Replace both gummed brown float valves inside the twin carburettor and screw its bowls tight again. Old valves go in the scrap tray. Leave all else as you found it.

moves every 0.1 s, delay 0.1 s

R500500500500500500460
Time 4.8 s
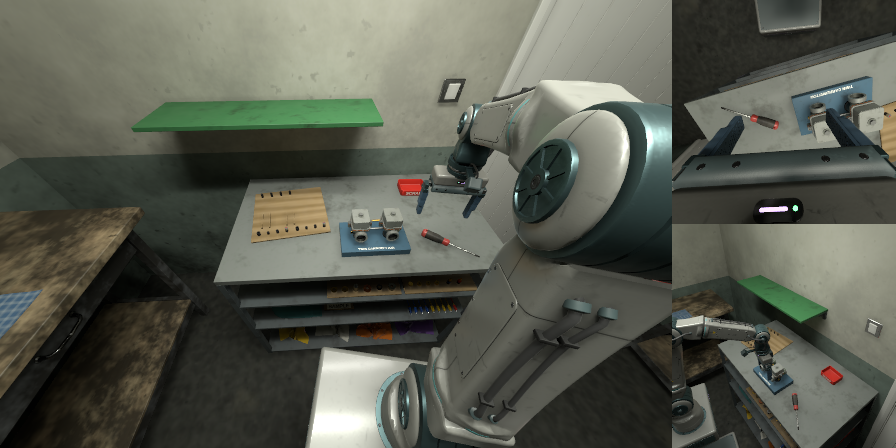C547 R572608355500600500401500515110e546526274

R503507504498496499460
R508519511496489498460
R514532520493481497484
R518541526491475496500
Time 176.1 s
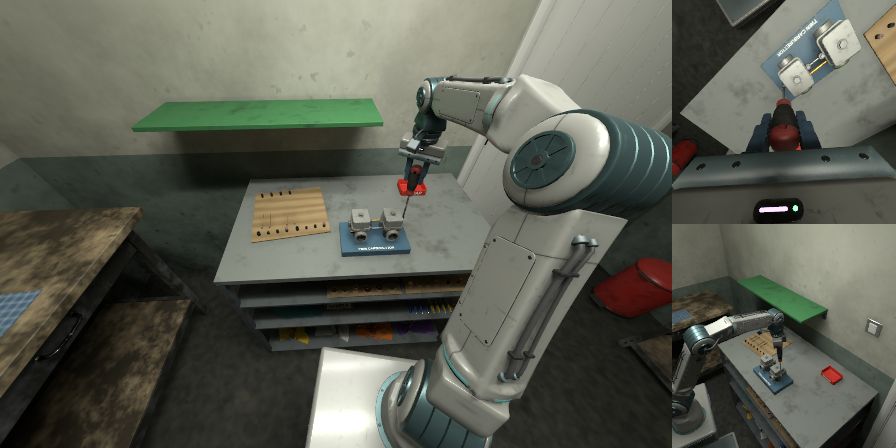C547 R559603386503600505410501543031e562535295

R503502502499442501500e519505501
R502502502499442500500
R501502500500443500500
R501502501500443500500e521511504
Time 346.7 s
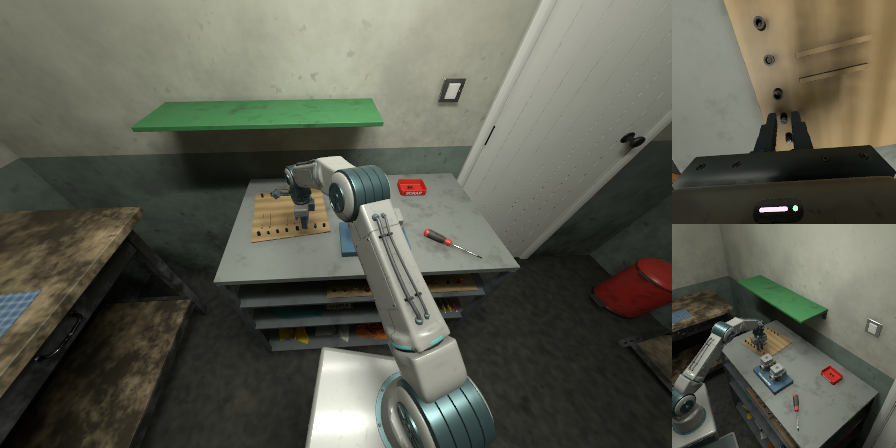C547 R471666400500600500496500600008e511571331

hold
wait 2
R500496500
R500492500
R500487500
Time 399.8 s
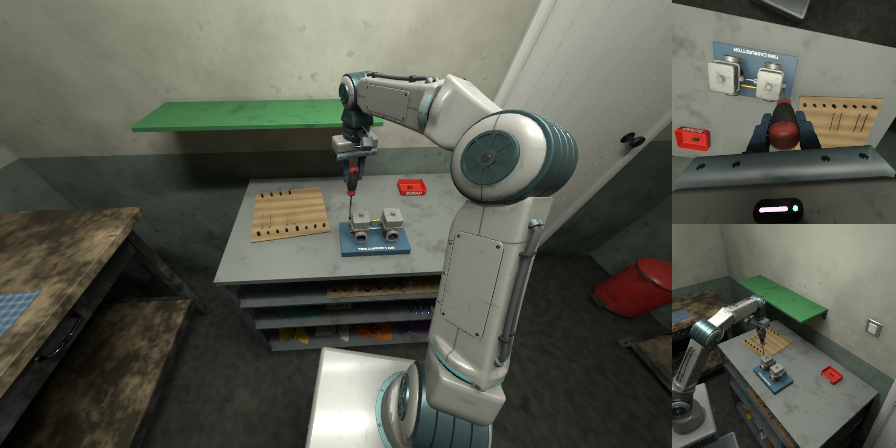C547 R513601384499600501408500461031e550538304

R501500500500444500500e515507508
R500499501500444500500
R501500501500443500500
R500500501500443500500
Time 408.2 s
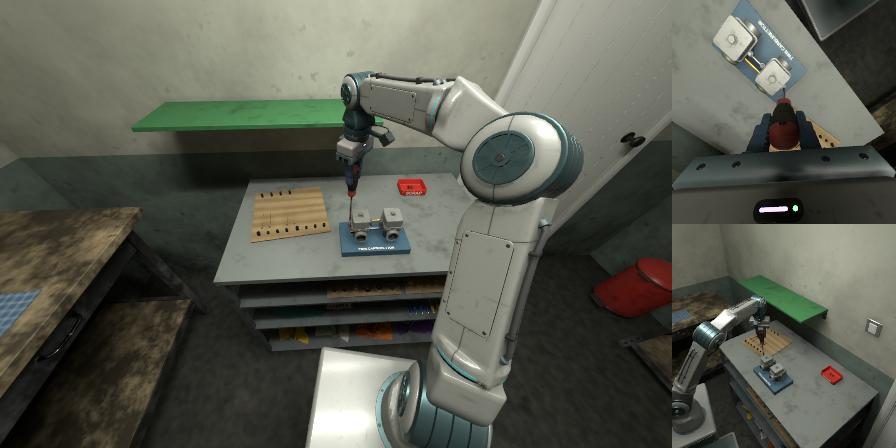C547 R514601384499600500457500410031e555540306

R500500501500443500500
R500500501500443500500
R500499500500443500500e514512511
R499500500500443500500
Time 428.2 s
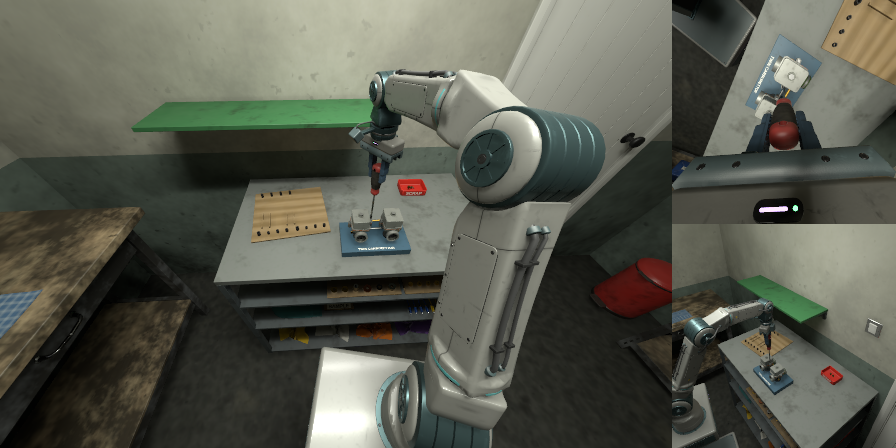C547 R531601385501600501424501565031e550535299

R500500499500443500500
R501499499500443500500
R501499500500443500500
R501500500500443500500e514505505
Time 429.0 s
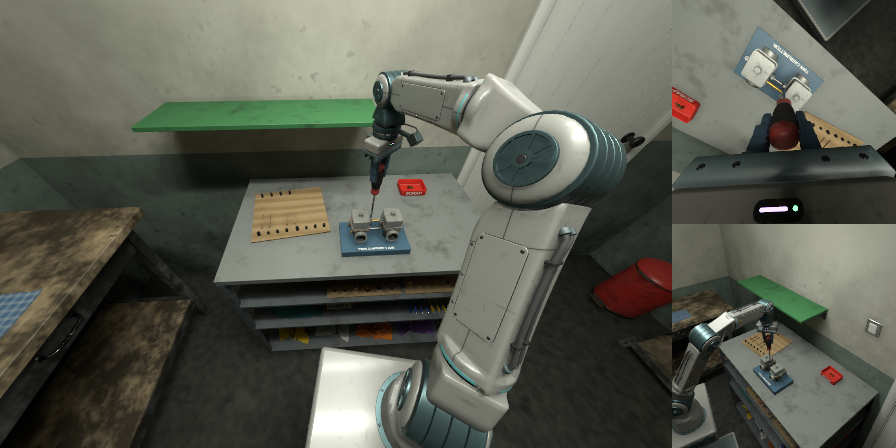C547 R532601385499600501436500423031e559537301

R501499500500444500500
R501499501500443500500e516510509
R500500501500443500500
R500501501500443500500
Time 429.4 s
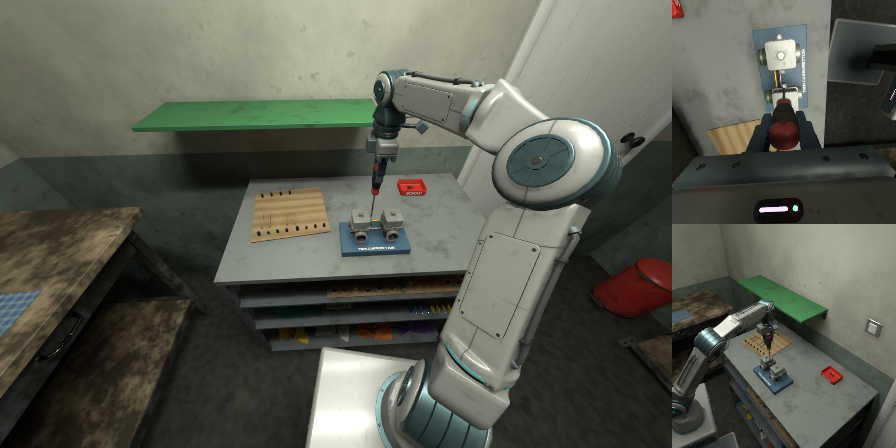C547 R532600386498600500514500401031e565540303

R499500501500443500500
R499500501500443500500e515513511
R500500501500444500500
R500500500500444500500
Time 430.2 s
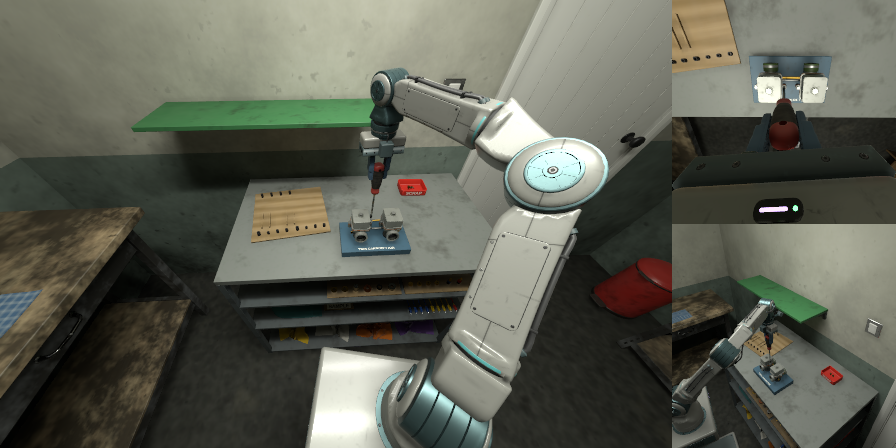C547 R531600386501600498597500524031e575550311

R499504499500488500500
R499504499500498500500
R500503500
R501502499
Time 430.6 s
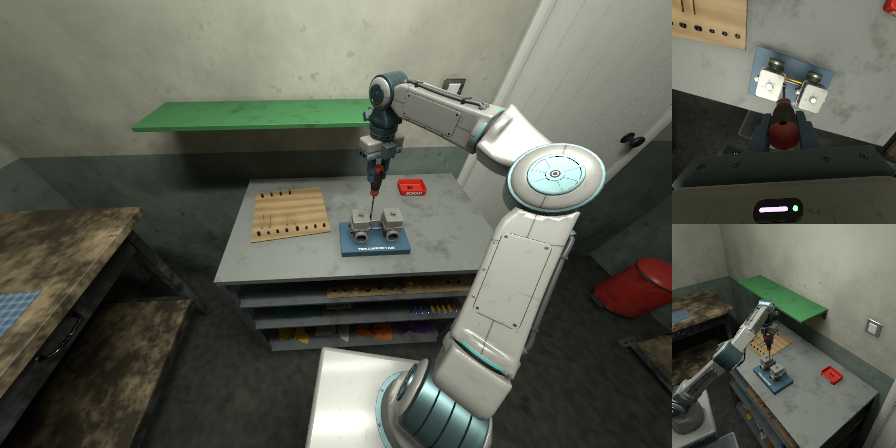C547 R531602386501600498590500543031e578553313

R502501498
R502501497
R503501497499500500500
R503501496
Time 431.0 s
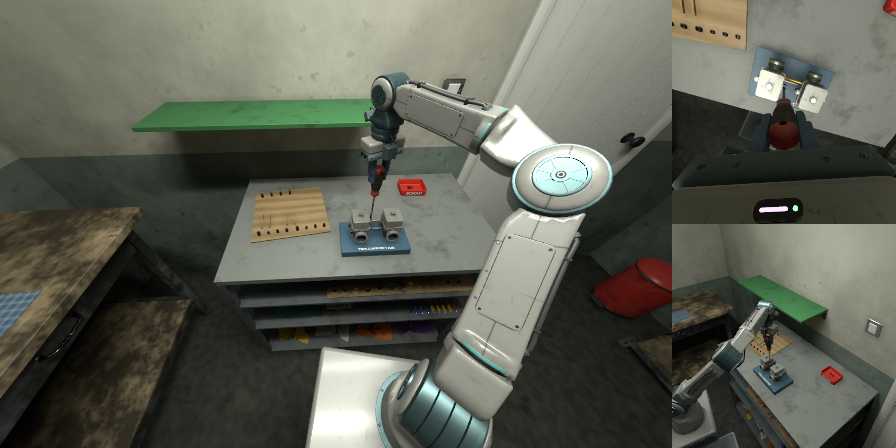C547 R531602385500600500591500542031e579553312

R502501496
R502501496
hold
R500502500
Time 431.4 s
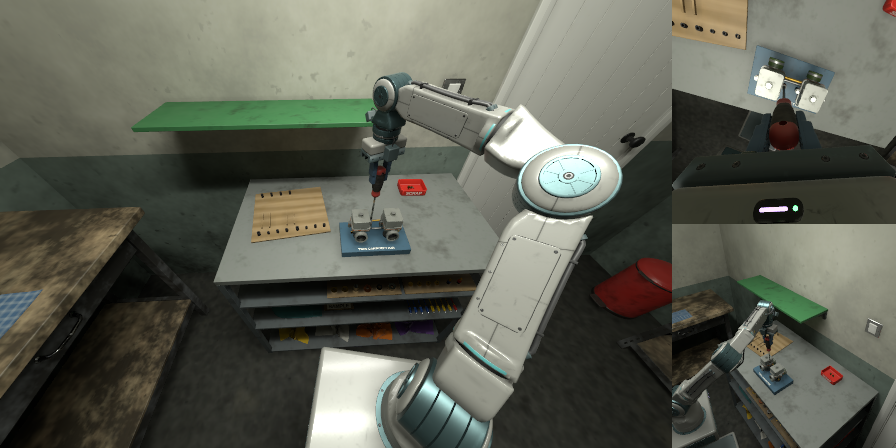C547 R532602385499600501590500543031e580552311

R498503504
hold
hold
hold
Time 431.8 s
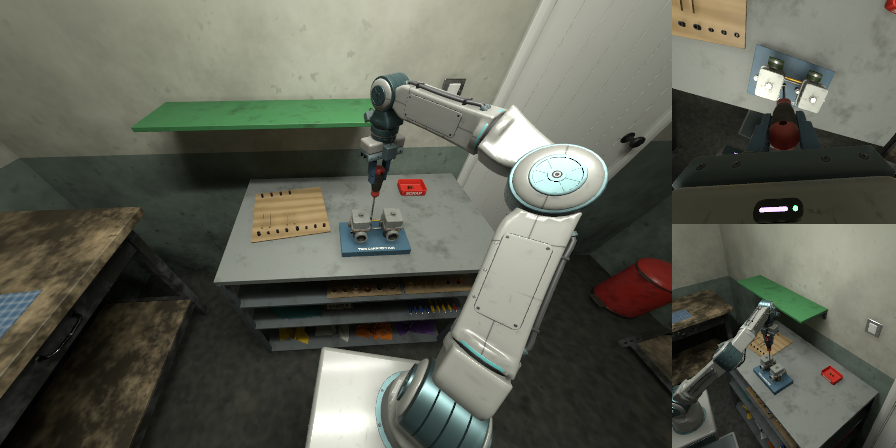C547 R531603386501600498590500543031e579553313

hold
R500501500500524500500
R500501500500547500500
R501502500500557500500
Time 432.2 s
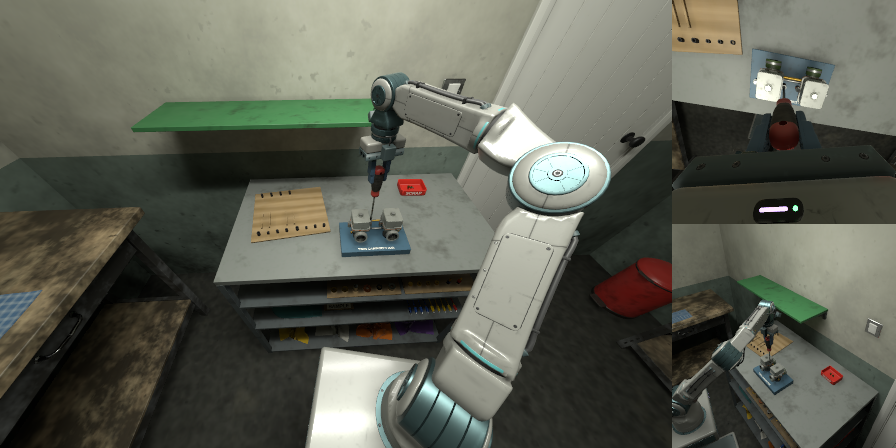C547 R531603386500600498599501511031e577551311

R500502500500558500500
R501502501499558500500e487488492
R499502501499557499500
R499502500500557499500
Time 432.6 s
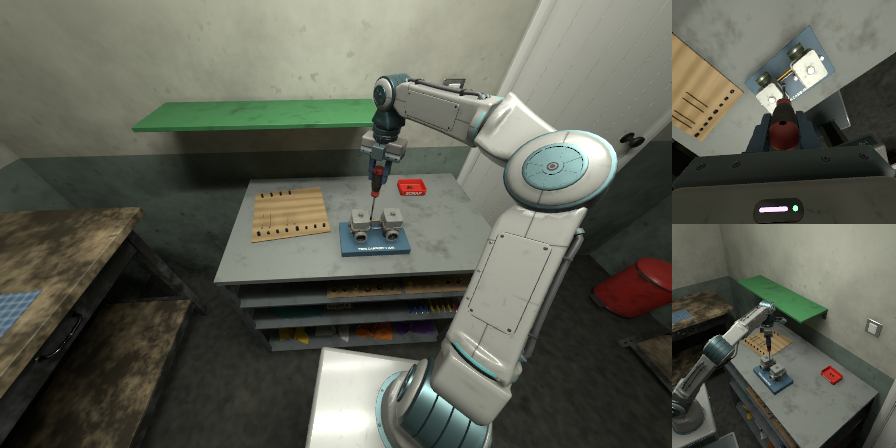C547 R532603386498600498580500440031e572546308

R499502500500558499500
R500502500500558500500e487490491
R500502500500558500500
R500502500500558500500
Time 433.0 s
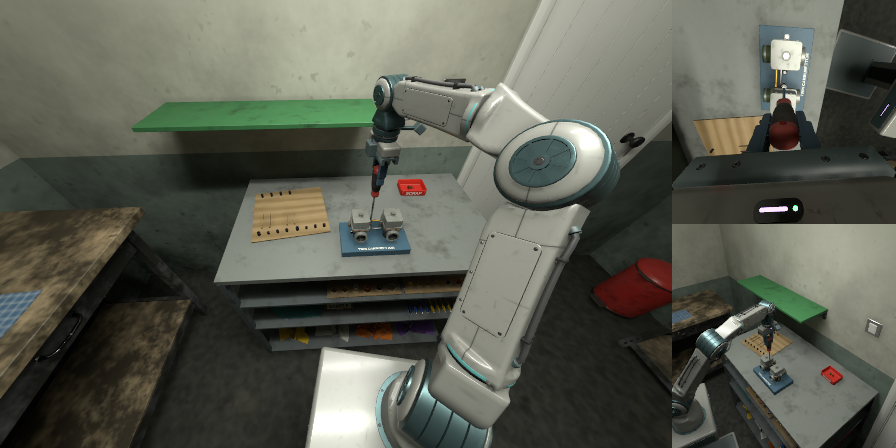C547 R532603385498600500498499400031e564540303

R500502500500558500500
R500502500500558500500e487494494
R500502500500558500500
R498502500500558499500
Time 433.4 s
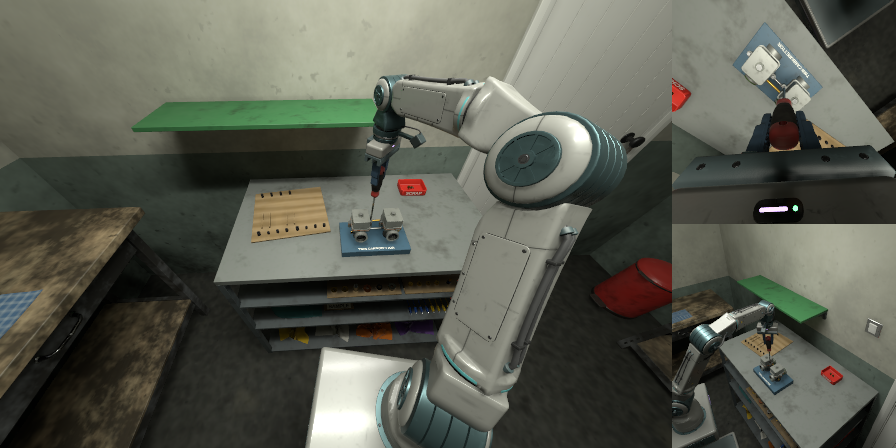C547 R532602385498600501423499436031e559537301

R498502500500558499500
R500502500500557500500
R499502501500557500500
R499502500500558500500e491498500
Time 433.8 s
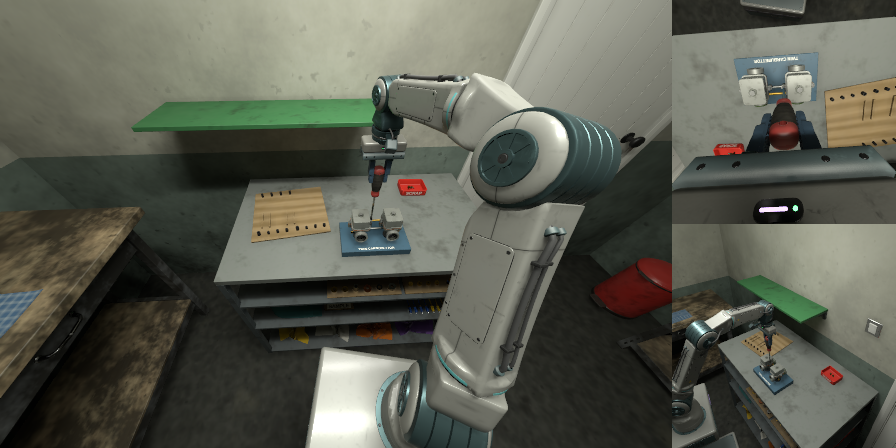C547 R532602385500600501400500504031e554536299

R500502500500558500500
R500502501500558500500
R499502501500558500500
R498502501500558499500
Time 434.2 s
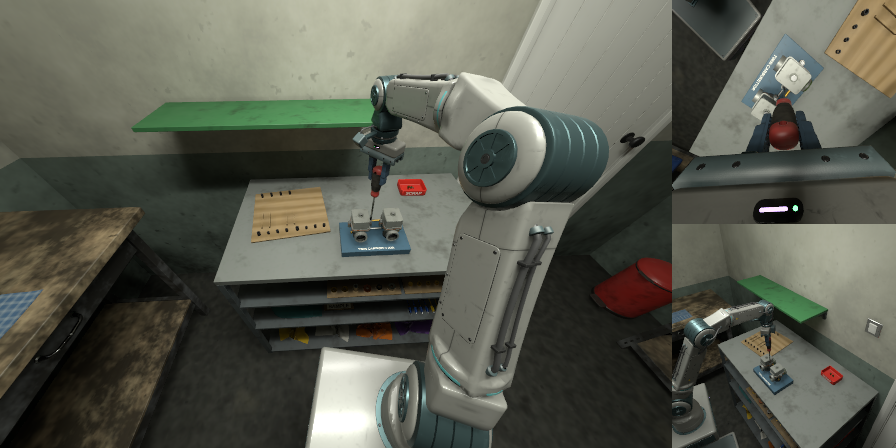C547 R531603385501600500438500578031e550535299

R500502501500558500500
R500502501500558500500
R500502501500557500500
R501502501500557500500
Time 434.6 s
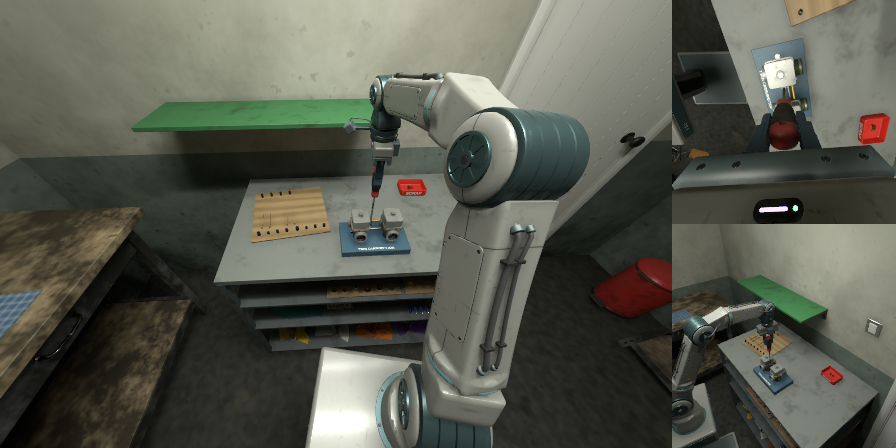C547 R531603386502600499518501598031e545535299

R501502501500558500500e496500501
R501502500500558500500
R499501501500553499500
R499497500500529499500
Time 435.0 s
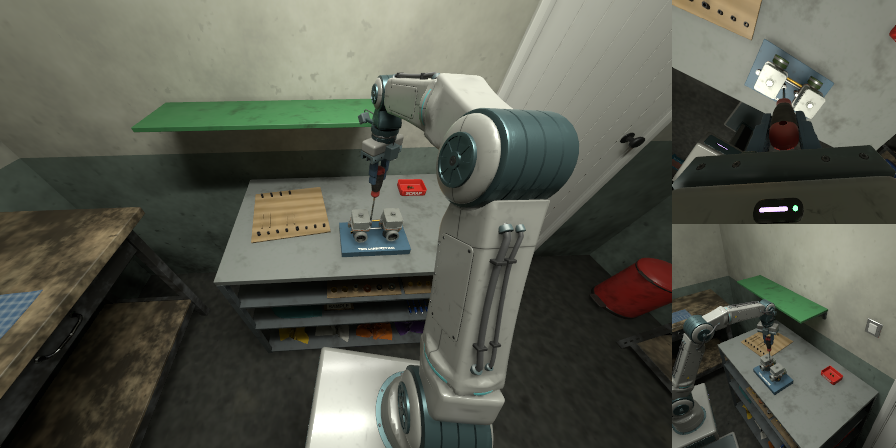C547 R532603386500600498585501552031e543535300

R500493500500501500500
R502493499501472501500
R500497500500453500500
R498500500500445499500
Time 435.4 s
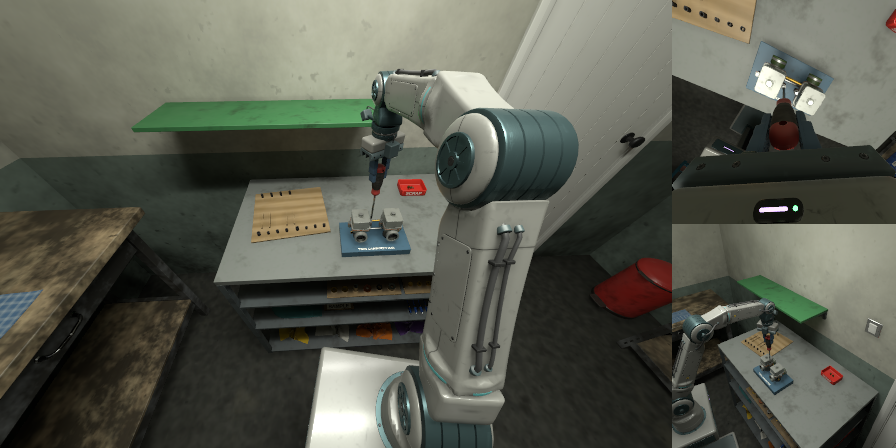C547 R532601386501600499579500561031e542535299

R499500500500444500500
R500499498500443500500
R500499499500443500500e511501499
R500500499500443500500
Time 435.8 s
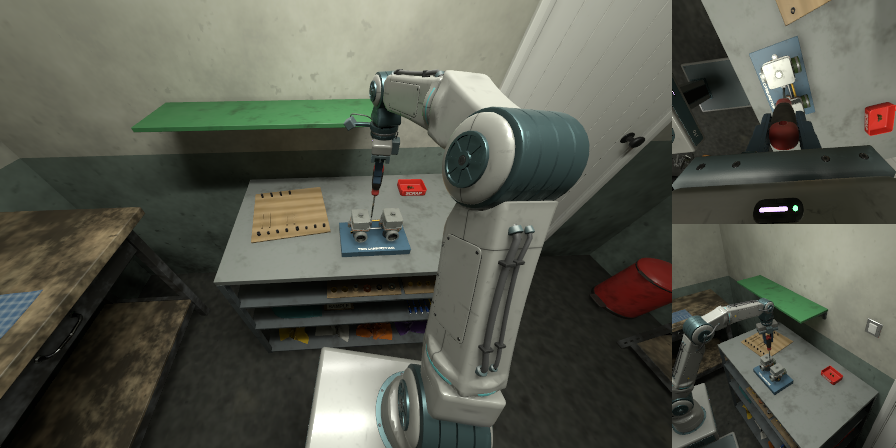C547 R531601385502600500508500600031e545535299

R500500500499444500500
R500500499500444500500
R500500499500443500500
R501499499500443500500
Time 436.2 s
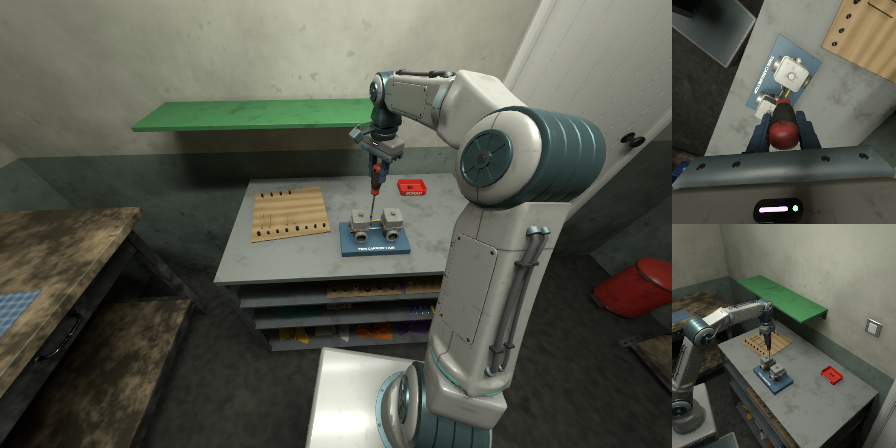C547 R531601385501600501424500565031e550535298

R501499500499443500500
R501500499500443500500e513502502
R501500500500443500500
R501500500500443500500
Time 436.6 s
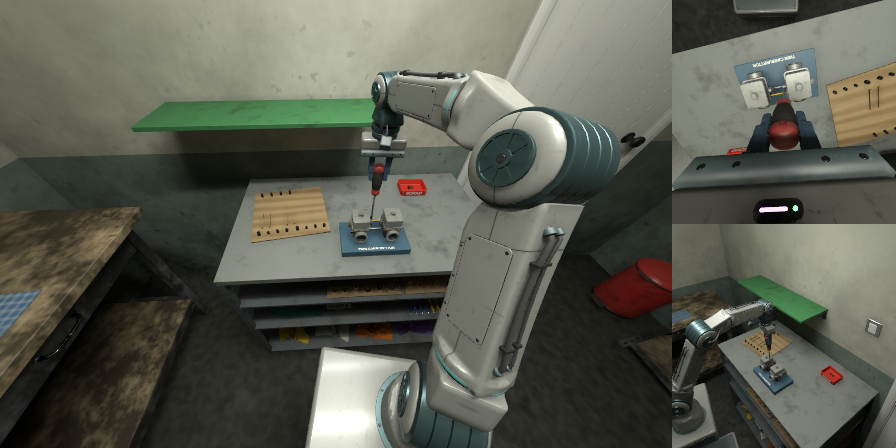C547 R532601385500600501401500487031e555536299

R500500500500443500500
R500499500500444500500
R501499499500444500500
R501500500500443500500e516507506
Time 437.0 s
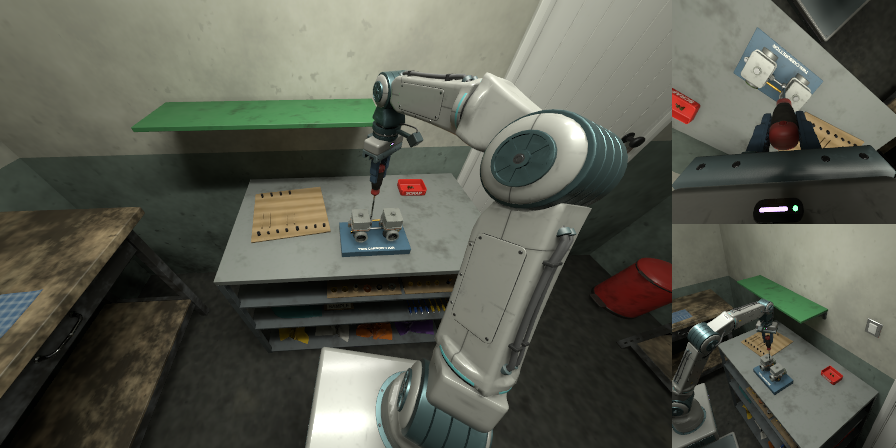C547 R532601385499600501435500424031e558537300

R500500500500443500500
R500500501500443500500
R500500500500443500500
R500500500500443500500
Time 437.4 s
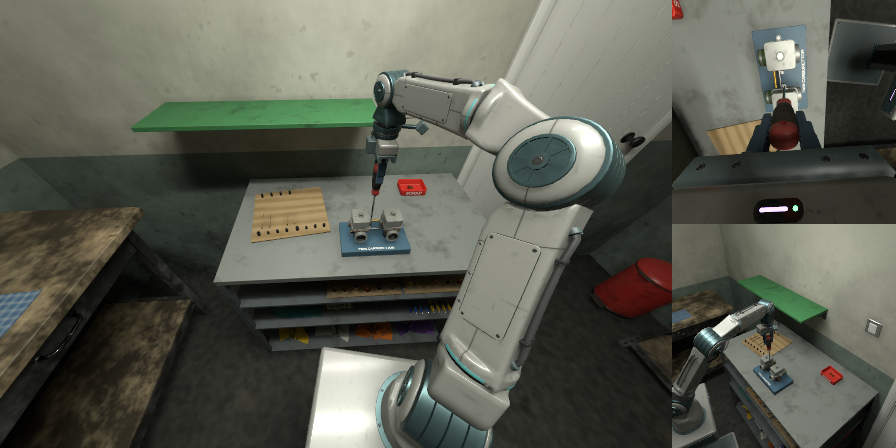C547 R532601385499600500513500401031e564540303

R501500500500444500500
R500500500500444500500e516513511
R500500500500443500500
R499500501500443500500
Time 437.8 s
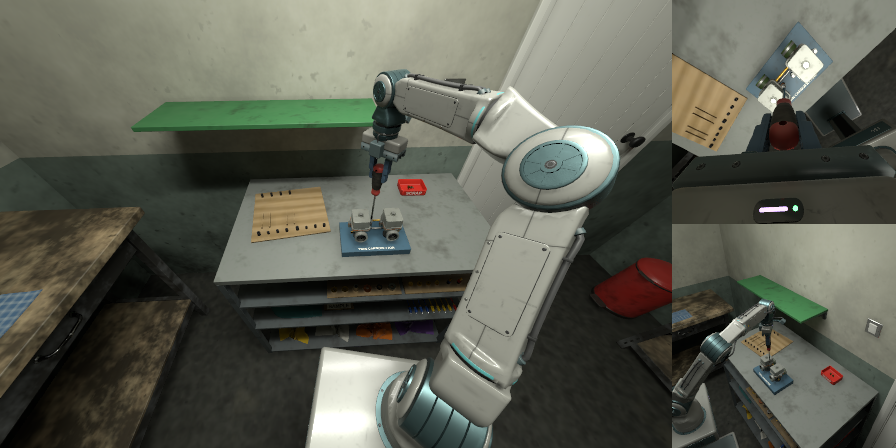C547 R532601385499600499582500443031e570544306

R499499500500443500500
R499500500500443500500
R500500499500447500500
R500502499500467500500
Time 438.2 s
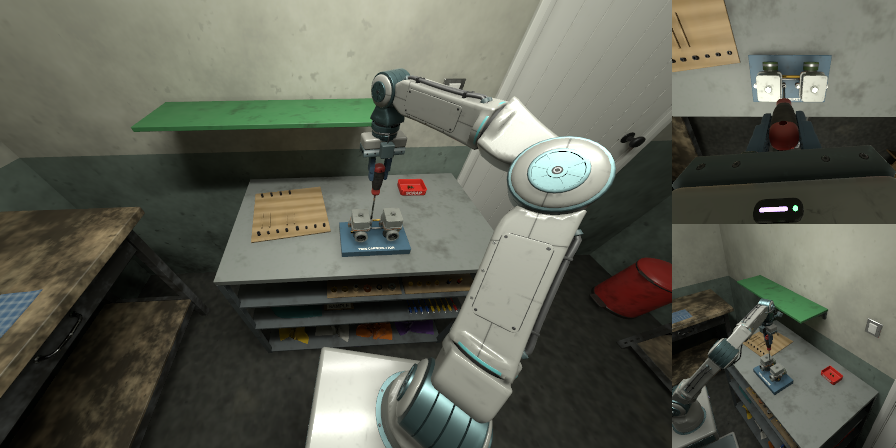C547 R531601385501600499595500532031e577551311

R499503500500488500500
R499504500
R500504500
R500502501
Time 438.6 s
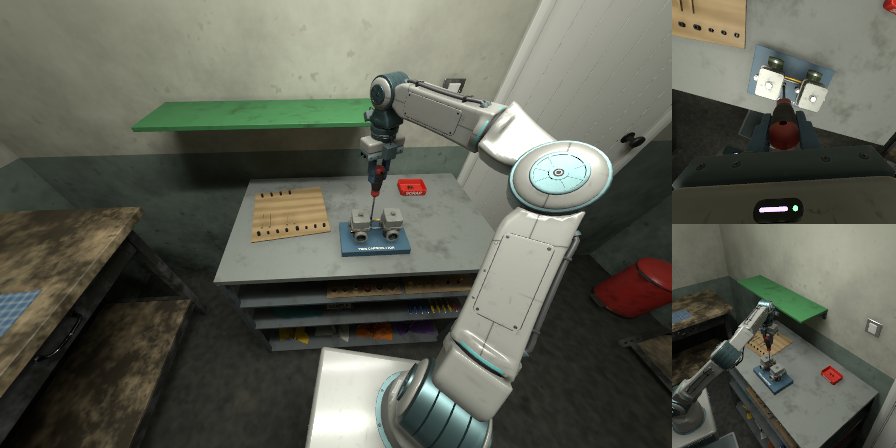C547 R531602385501600499591500542031e577552312

R499501502
R498501503e501505506
R498501504e502505505
R499501504e500502503
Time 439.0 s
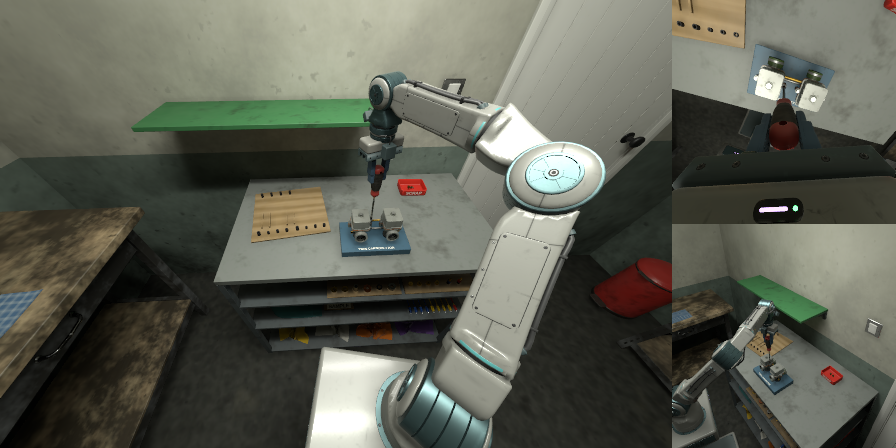C547 R531602386502600498591500542031e577553313

R499501504501500501500e499501501
R498501504e499500501
R498501504
R500502500
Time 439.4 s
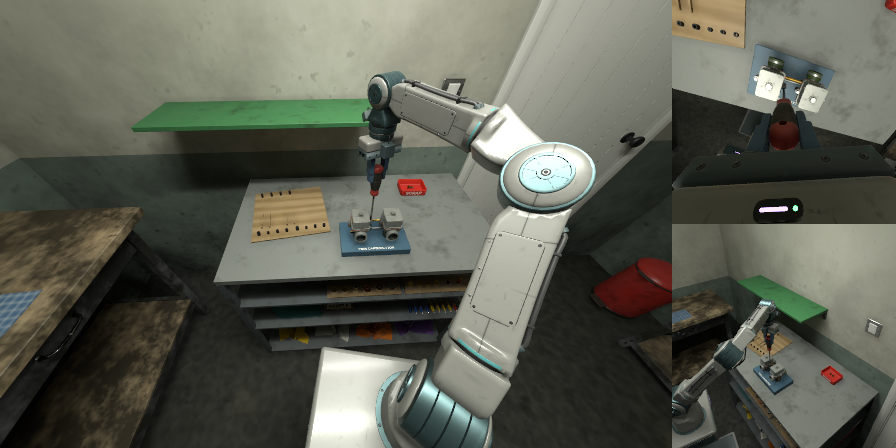C547 R531602387502600496591500542031e576554315

R502503496
hold
hold
hold
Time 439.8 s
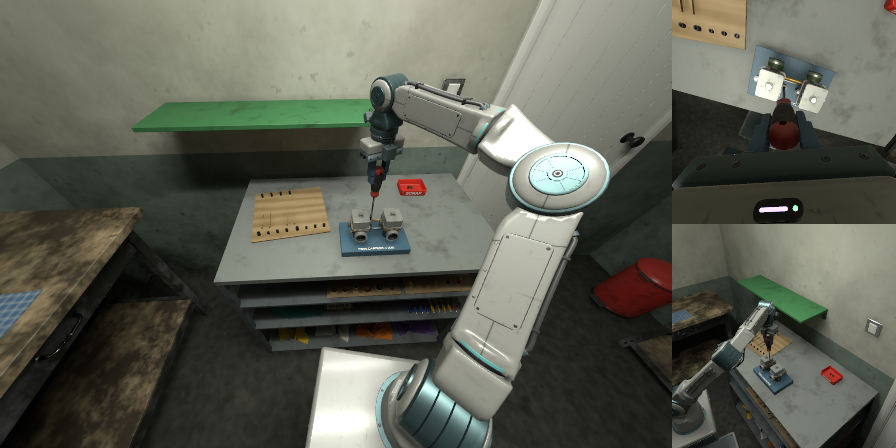C547 R531603386500600499591500542031e578553313

hold
R501501500500523500500
R501501500500547500500
R501501500500557500500
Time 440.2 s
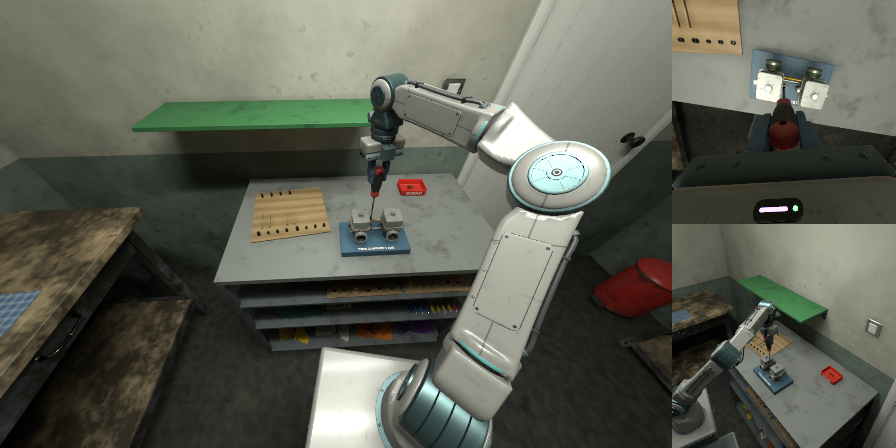C547 R531603386500600498598501521031e577552312

R501501499500558500500
R501501501499558500500e487489492
R499501501499558499500
R499501501499557499500
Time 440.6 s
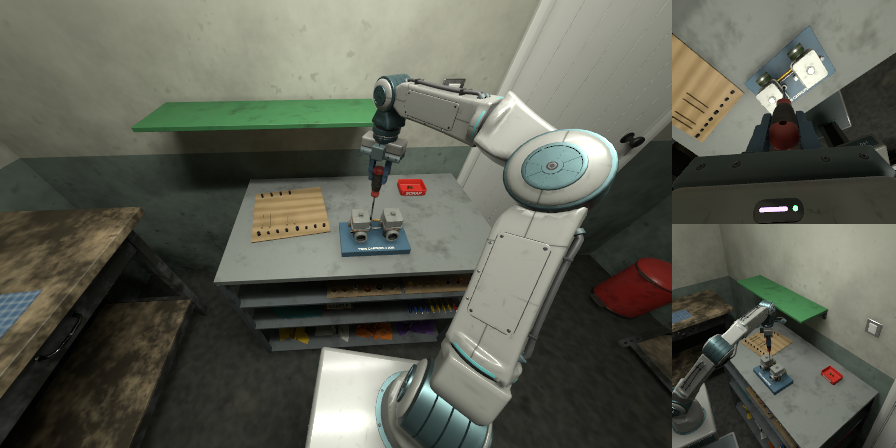C547 R532603386498600499580500440031e572546308

R501501499500557500500
R501501499500558500500
R500501499500558500500e488491492
R498501499500557499500
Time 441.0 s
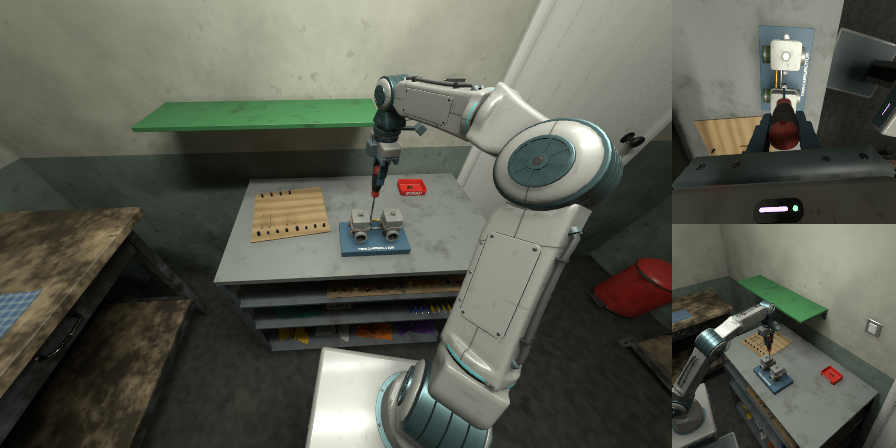C547 R532603386498600500507500400031e565541304

R499501499500557500500
R499501499500558500500
R499501499500558500500
R498501500500557500500
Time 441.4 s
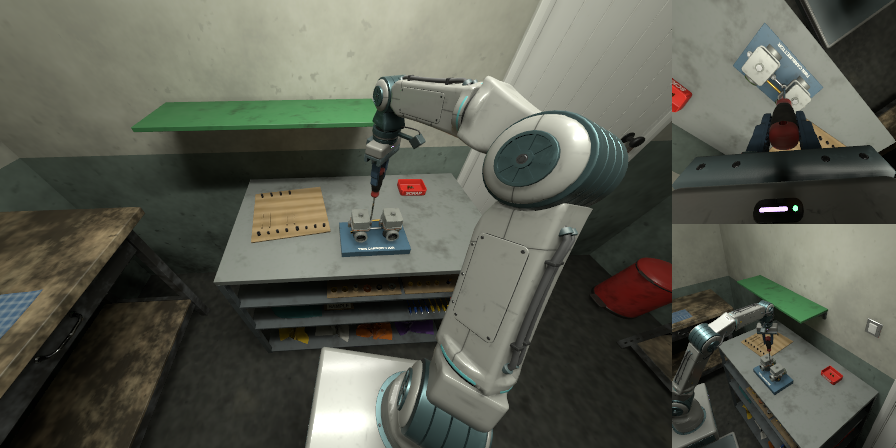C547 R532603385499600501430500429031e559537301

R498501500500557500500
R500501500500558501500
R500501501500558501500e493499500
R498501501500557500500
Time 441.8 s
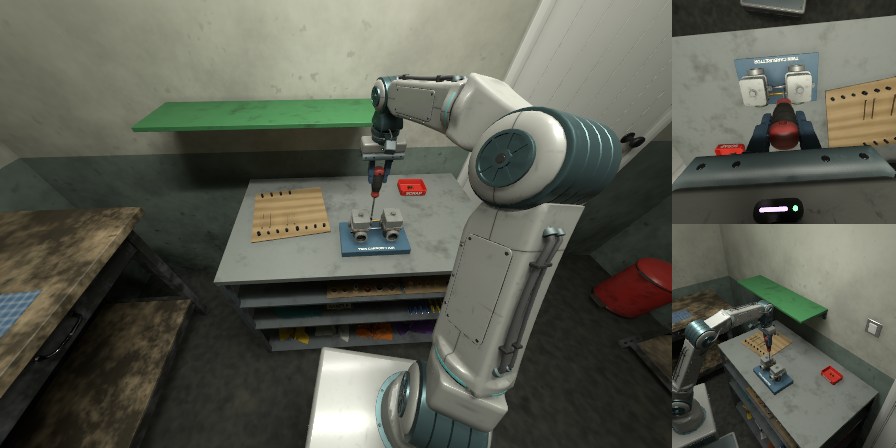C547 R532603385500600501401500516031e553535299

R498501501500557500500
R499501501500558500500
R501501502500558501500
R501501502500557501500
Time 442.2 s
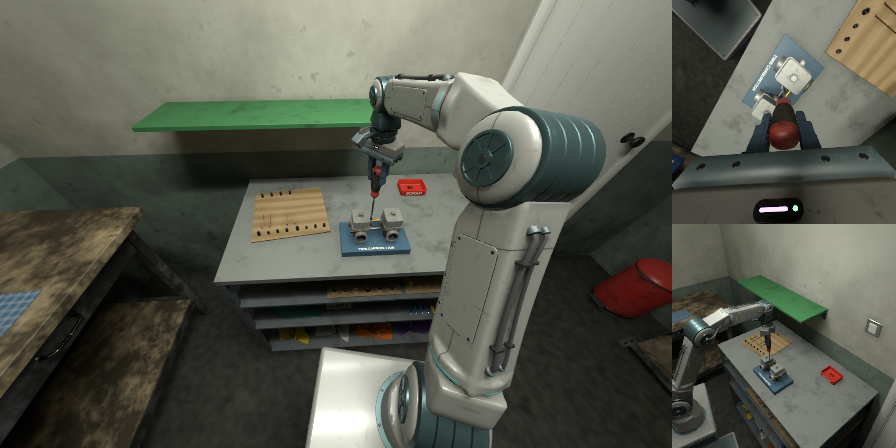C547 R531603385501600500447501585031e548535299

R500501500501557500500
R498501500501558499500
R499501502500558499500
R500501502500557500500e496501503
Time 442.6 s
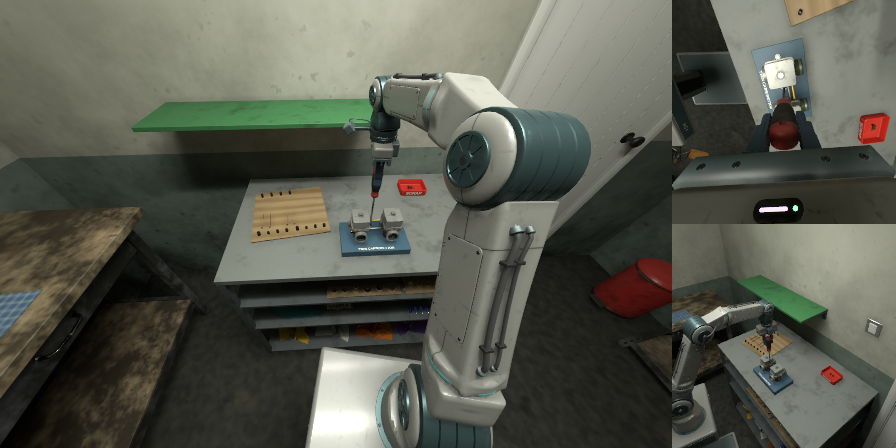C547 R531603385502600500518500598031e545535299

R501501502500557500500
R501501500501558500500
R501501501500553500500
R501497501500529500500
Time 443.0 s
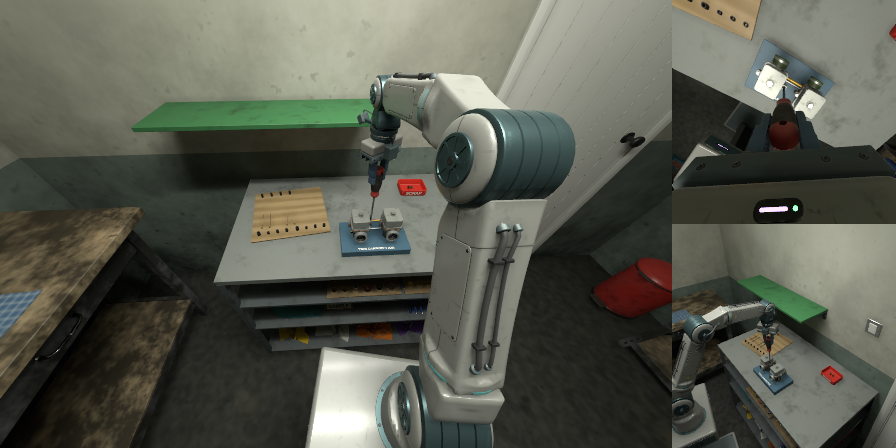C547 R531603386501600498586500552031e543535300

R501493501500501500500
R500493499501472500500
R499496498501453500500
R499499500500445500500
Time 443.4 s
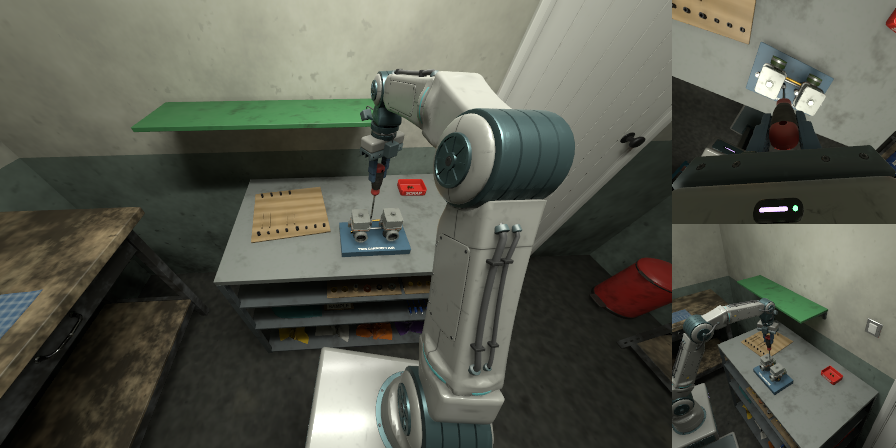C547 R532601386501600499579500561031e542535299

R500500500500444500500
R500500499500443500500
R500499499500443500500
R499500499500443500500e511501501
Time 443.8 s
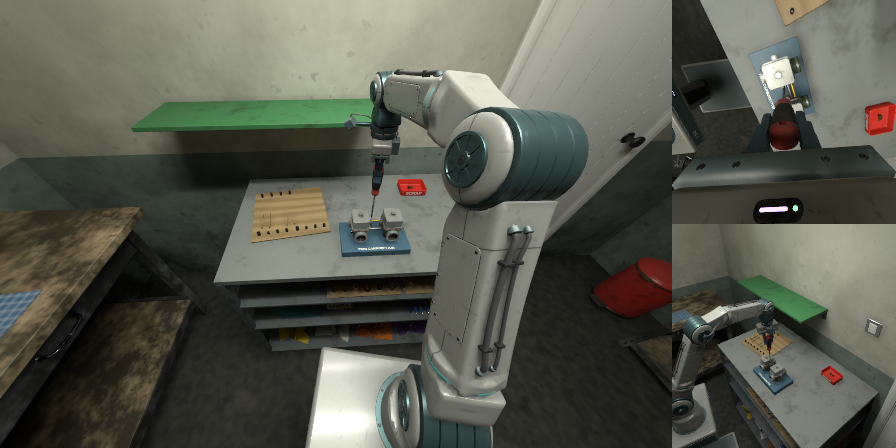C547 R531601386502600500508500600031e544535299

R500501499500443500500
R501500499500443500500
R500499499500443500500
R500499500500444500500
